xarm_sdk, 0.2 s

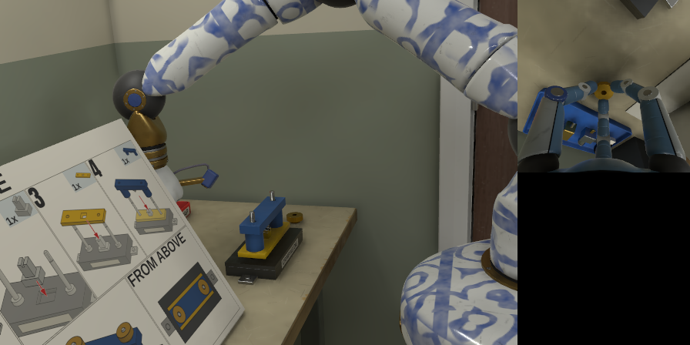R 600 -29 29, 0 1 -100, -10 99 1, 24, tips 0 -20 146, 17 10 146, -18 10 146. Base. Camera 153 714 408, 33 -90 -29, -94 -33 -7
arm.set_servo_cartesian([600.1, -29.0, 29.1, 179.6, -0.1, -174.2])
arm.set_gripper_position(144)
arm.move_thumb(0.0, -19.8, 145.5)
arm.move_index(17.2, 10.1, 146.0)
arm.move_middle(-17.9, 9.6, 145.5)
base.move(0.0, 0.0, 0.0)

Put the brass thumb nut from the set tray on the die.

arm.set_servo_cartesian([593.3, -31.3, 55.9, 179.6, -0.1, -165.7])
arm.set_gripper_position(56)
arm.move_thumb(0.0, -9.2, 140.5)
arm.move_index(3.1, 1.2, 138.8)
arm.move_middle(-4.5, 2.6, 138.4)
base.move(0.1, 0.0, 0.0)
